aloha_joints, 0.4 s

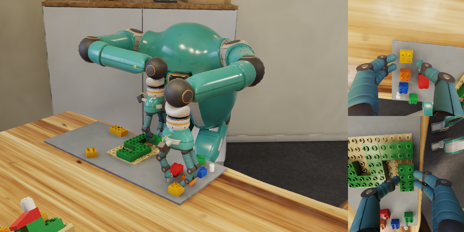R joints 124 26 -81 87 94 -86 -82, 462 94 51, 0 -1 -100, -98 18 0, 26, tips 0 -21 145, 12 22 146, -12 23 146. L joints 115 57 -80 54 -84 88 -74, 673 287 56, -1 1 -100, -12 -99 -1, 40, tips 0 29 146, 12 -28 146, -12 -28 146. Torso joints 329. Base. Camera 1433 666 552, -83 -43 -36, -47 88 3
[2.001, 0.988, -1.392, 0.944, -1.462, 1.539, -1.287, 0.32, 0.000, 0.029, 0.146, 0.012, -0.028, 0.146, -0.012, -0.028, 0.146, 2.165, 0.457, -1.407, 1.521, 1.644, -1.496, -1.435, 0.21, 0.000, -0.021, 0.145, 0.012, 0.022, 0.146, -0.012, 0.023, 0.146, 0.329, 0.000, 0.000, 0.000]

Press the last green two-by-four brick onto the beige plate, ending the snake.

[2.002, 0.988, -1.392, 0.944, -1.462, 1.539, -1.286, 0.32, 0.000, 0.029, 0.146, 0.012, -0.027, 0.146, -0.012, -0.028, 0.147, 2.149, 0.475, -1.405, 1.537, 1.644, -1.491, -1.441, 0.09, 0.000, -0.007, 0.140, 0.012, 0.011, 0.143, -0.012, 0.012, 0.143, 0.329, 0.000, 0.000, 0.000]
